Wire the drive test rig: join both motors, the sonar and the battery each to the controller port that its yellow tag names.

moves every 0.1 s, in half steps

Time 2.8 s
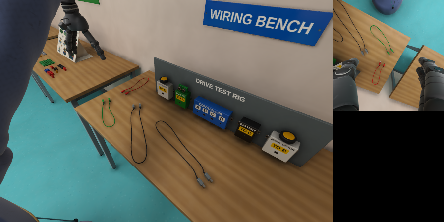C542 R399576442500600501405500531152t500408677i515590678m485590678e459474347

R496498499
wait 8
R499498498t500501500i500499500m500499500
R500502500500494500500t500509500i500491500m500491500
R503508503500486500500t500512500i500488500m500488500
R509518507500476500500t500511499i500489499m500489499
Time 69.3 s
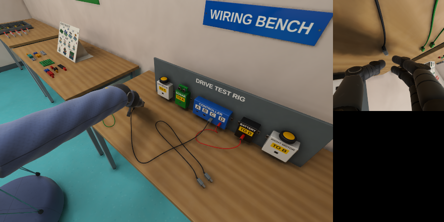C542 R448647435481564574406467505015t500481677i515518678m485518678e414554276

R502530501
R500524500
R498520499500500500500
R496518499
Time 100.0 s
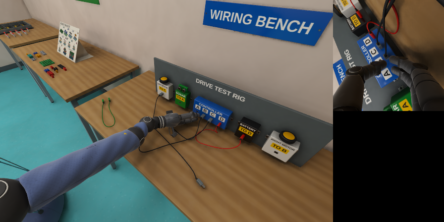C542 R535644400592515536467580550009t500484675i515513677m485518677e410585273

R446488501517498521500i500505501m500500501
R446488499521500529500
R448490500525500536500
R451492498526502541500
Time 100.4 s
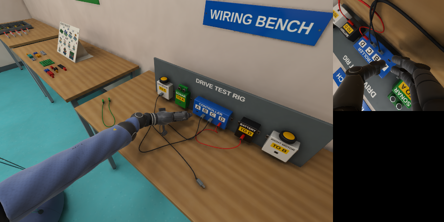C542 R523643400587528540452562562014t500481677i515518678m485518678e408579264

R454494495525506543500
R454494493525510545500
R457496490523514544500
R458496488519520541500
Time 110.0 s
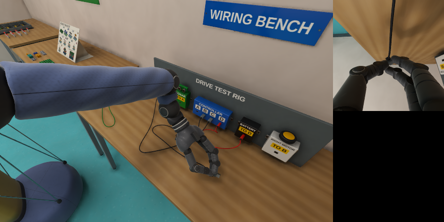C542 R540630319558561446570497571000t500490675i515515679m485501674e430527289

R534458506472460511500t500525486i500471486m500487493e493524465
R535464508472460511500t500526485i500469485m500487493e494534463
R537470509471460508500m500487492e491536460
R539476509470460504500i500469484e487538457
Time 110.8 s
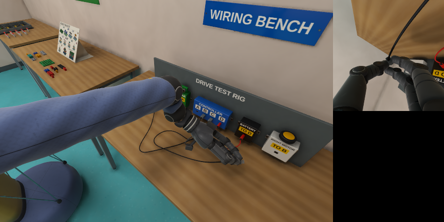C542 R560620324580546462519540590000t500491675i515515678m485499673e426540272

R548508522471456492500e484528460
R551516527472458490500e489534472
R552522528474458488500e493540479
R556528531475456486500e498536493
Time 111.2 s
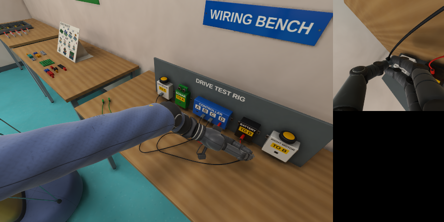C542 R572624330591535478496559580000t500491675i515515678m485499673e423546267

R558534529473456484500e507540510
R560540532476456481500e518538532
R560546536479456479500
R557544535481460480500e527552564
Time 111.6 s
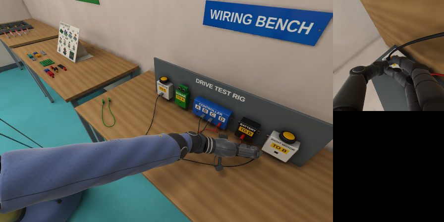C542 R586633337598522501482574564000t500491675i515515678m485499673e426553273

R547542530482464482500e526568562
R533530522487474486500e519564551
R518518516493482490500t500525486i500468483m500487493e512554539
R507506510e507536527
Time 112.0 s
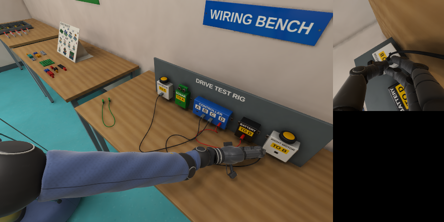C542 R595640342598514517479582553000t500491675i515515678m485499673e430563281

Re502522515
Rt500521489i500471486m500490495
Rt500516492i500475488m500494497
R498496501t500511496i500479491m500498499
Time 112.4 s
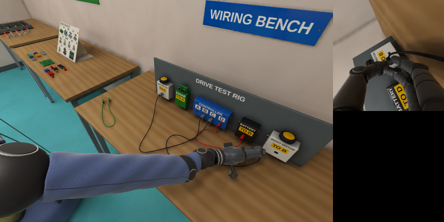C542 R595640342597513520479583552000t500490675i515515678m485500674e430565282

Rt500508497i500481492m500499500
R498496501
hold
hold
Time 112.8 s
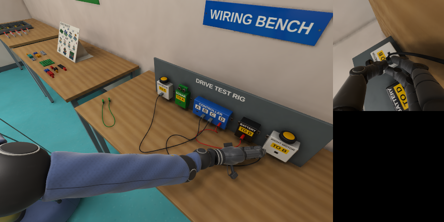C542 R596641343597513520479583552000t500489676i515515678m485500674e430565282

R512498493501498498500
R525502484499498496500e506544531
R528506483e505548533
R525506484499500498500t500512495i500480491m500497498e508544538
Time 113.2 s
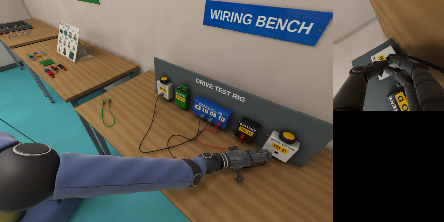C542 R601642340597511521480583551000t500489676i515515678m485500674e430570285

R522500488499500496500t500510496i500481492m500498499
R517500492
R511496497501500498500m500499499
R509496498
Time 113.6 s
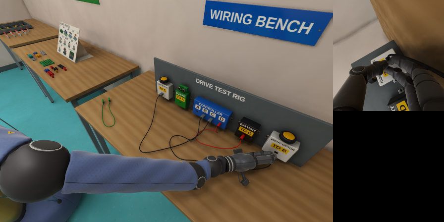C542 R606643338597509521481584551000t500489676i515514678m485501674e431575290

R508494502
R505494510
R507494512
R507496512
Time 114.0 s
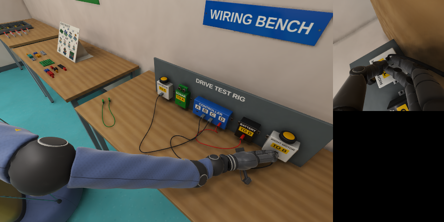C542 R608643340597509521481584551000t500489676i515514678m485501674e432576294

R505496512
R505494512
R508494515t500514494i500479490m500496498
R510494515t500517492i500477489m500493497
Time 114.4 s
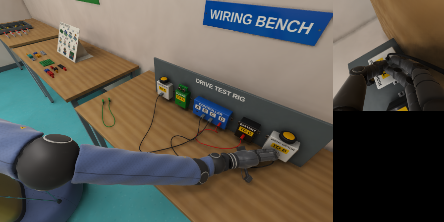C542 R610644341597509521481584551000t500489676i515514678m485500674e433578297

R505494512t500520490i500474487m500491495
Rt500522488i500472486m500490494
Rt500525486i500470484m500488493
Rt500526486i500469484m500487493
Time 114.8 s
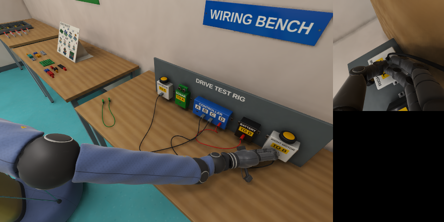C542 R610643341597509520481584551000t500490675i515514678m485498673e433578298

R502494509t500520490i500476489m500491495
R499494504t500507497i500491497m500497499
R494494500t500499500i500501500m500501500
R494494498t500498500i500502500m500503500
R496494499501496498500t500497500i500503500m500504500
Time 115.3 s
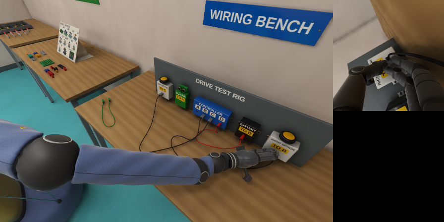C542 R609644342597509521481584551000t500488676i515516678m485500673e433578297

R490494493500492500500t500496500i500503500m500505500
R483494487500490500500t500495501i500504500m500511503
R482492482501488498500t500495501i500502500m500512504
R483496487500486500500i500499500m500511504
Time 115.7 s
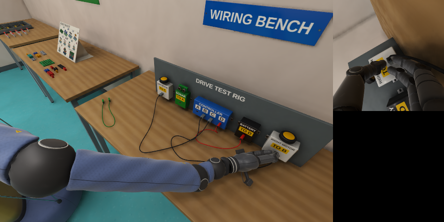C542 R607644339596509527478584550010t500482676i515520678m485510676e432578293

R489496488500484500500m500507502
R491494493500486500500m500504501
hold
hold
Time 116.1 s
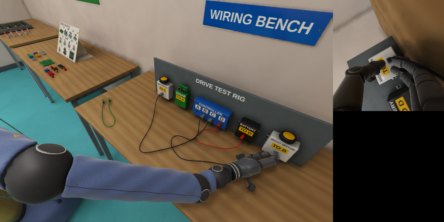C542 R606644338593509535473584548014t500481677i515518678m485516678e431579291

hold
hold
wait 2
R494492500
hold
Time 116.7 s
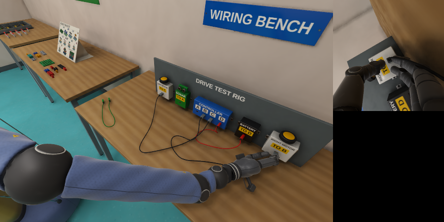C542 R605644338593509535473584548014t500481677i515518678m485517678e431578290

hold
hold
Rt500512498i500488497m500506500
hold
hold
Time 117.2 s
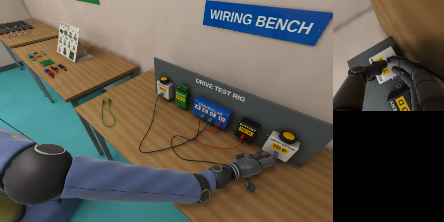C542 R605644338593509536473584548004t500489676i515511677m485521678e431578290

R496494499
hold
hold
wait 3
R499494504
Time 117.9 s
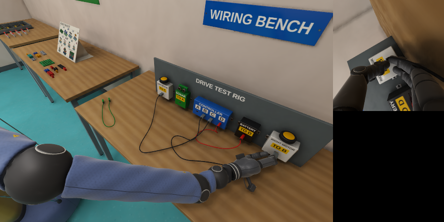C542 R606644338593509536473584548001t500492675i515509677m485523678e431578290

R502494507
R505494512
R508492515t500500499i500496498
R510494517i500494498
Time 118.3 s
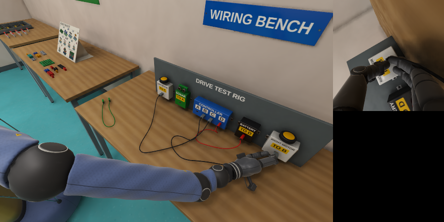C542 R607644338593509535474584548000t500493674i515509676m485523678e431580292

R511494520t500499500i500492497
R510494522t500499502i500489496
R507494525t500499503i500488495
R510494524t500499504i500486494
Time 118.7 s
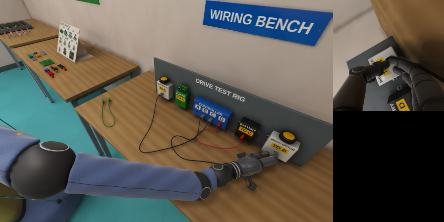C542 R607644339593509534474584548001t500492674i515508676m485523678e431580294

hold
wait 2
R514494523
Rt500501500i500497497
R511494526i500495496
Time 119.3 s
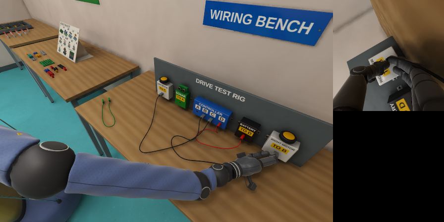C542 R607643338594509534474584548001t500492674i515508676m485523678e431581294

R508496529i500493495
R508496529t500501502i500490495
R511494526i500487494
Rt500501503i500485494
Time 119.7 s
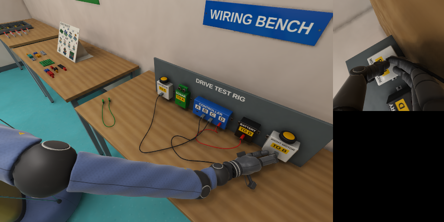C542 R607644340593509534474584548001t500492674i515509676m485523678e432581295

Rt500500501i500495499
Rt500499501i500492499
Ri500489498
R510492517t500487503i500509502m500495500
Rt500485503i500511502
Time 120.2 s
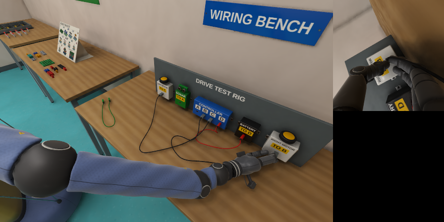C542 R607644340593510535474584548001t500491674i515509677m485522678e432581295

Rt500483504i500513502
R500492506501498498500t500492501i500509501
R492484498t500501500i500501500m500503502
R487486496i500497499m500503502e501504511
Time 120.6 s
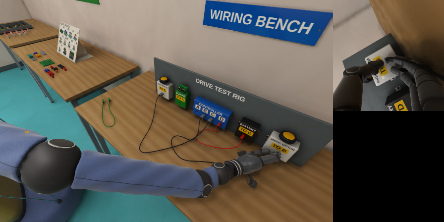C542 R609644342593509536473584548020t500477677i515522678m485517677e432582296

R477490493t500504500i500496500e500496494
R462490493500500500500m500500501e492490464
R449486496i500499500e484484441
R435470496501496502500m500499500
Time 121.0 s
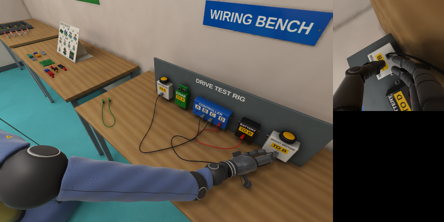C542 R601643340593509535474584548015t500481677i515518678m485518679e430575285

R421458498502494507500
R414442496504492509500m500500499
R410434495505492510500
R410432493505490510500
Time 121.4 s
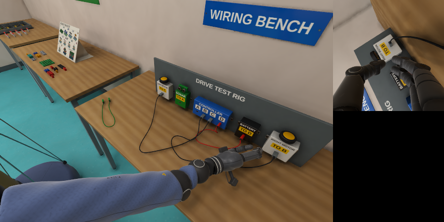C542 R583632339591513539467581549014t500481677i515518678m485518678e420562261

R410432495505490510500
R407434496507490512500
R407434498507488512500
R407434498505488512500
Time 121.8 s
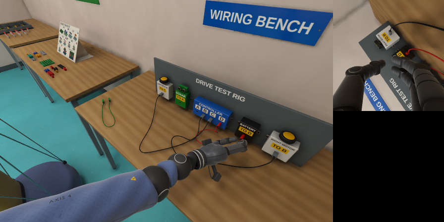C542 R564619338587519545457575550015t500481677i515518678m485518678e406557240

R406436500504490514500
R406438502506490514500
R405440504506488514500
R405442506504488514500
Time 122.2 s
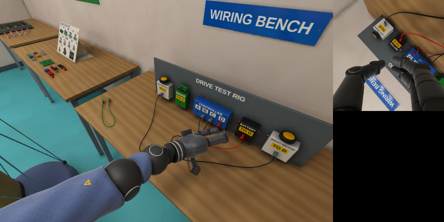C542 R543606338582525552447569550015t500481677i515518678m485518678e391557224

R404442508504488514500e439516453
R401446511506488516500
R398448514506488516500
R399450517503488518500
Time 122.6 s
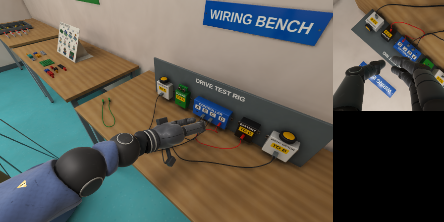C542 R522595341574531559437561548015t500481677i515518678m485518678e377560214

R401454519503488518500
R400456523503486518500e464518479
R399460525505486520500
R398464529505486520500
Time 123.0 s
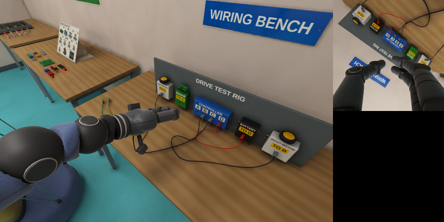C542 R500586345565538566426551543015t500481677i515518678m485518678e369563210

R396472535502486521500
R399476540502486521500e491506495
R402480545502486521500e498508499
R403486547500486521500
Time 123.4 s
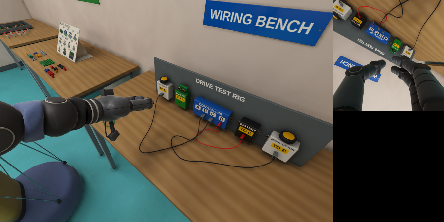C542 R478581354552546572415538537015t500481677i515518678m485518678e367564208

R404490551500486521500
R407500556500484523500
R413506558500484523500e523492513
R415512563500486523500e529492517
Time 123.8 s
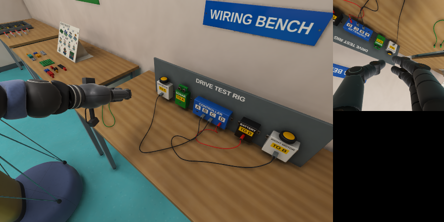C542 R457582366537552577407524528015t500481677i515518678m485518678e370562210

R420516567500486521500e529488517
R424522570498486520500e537484523
R428528571498486520500
R431532572498486520500
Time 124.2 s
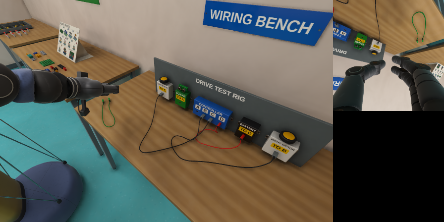C542 R443586379523557579403512520015t500481677i515518678m485518678e379559215

R436540571496488520500
R441542575497488518500
R445544576498488516500
R449548577498488516500
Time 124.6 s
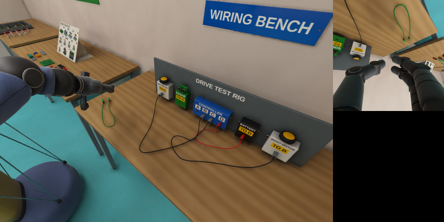C542 R428597397506561579400497509015t500481677i515518678m485518678e391553225

R451552577498488516500
R457554577498490516500
R459556578496490515500e564484568
R461560578496490515500
